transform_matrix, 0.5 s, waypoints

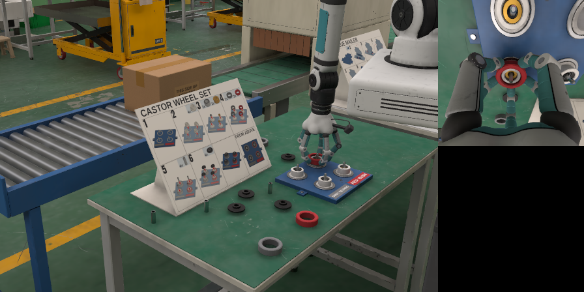R 337 -265 42, 0 0 -100, 93 37 0, 52, tips 0 -33 147, 32 -10 146, 20 28 147, -20 28 147, -32 -10 146. Base. Camera -46 1240 722, 40 -83 -39, -90 -44 1
matrix: -0.373 0.928 -0.003 0.337 0.928 0.373 0.002 -0.265 0.003 -0.002 -1.000 0.042; gripper: 0.052; thumb: 0.000 -0.033 0.147; index: 0.032 -0.010 0.146; middle: 0.020 0.028 0.147; ring: -0.020 0.028 0.147; little: -0.032 -0.010 0.146
base: 0.000 0.000 0.000

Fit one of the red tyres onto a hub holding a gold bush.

matrix: -0.373 0.928 -0.002 0.337 0.928 0.373 0.000 -0.265 0.001 -0.002 -1.000 0.036; gripper: 0.037; thumb: 0.000 -0.022 0.143; index: 0.018 -0.005 0.140; middle: 0.009 0.015 0.140; ring: -0.009 0.015 0.140; little: -0.017 -0.004 0.140
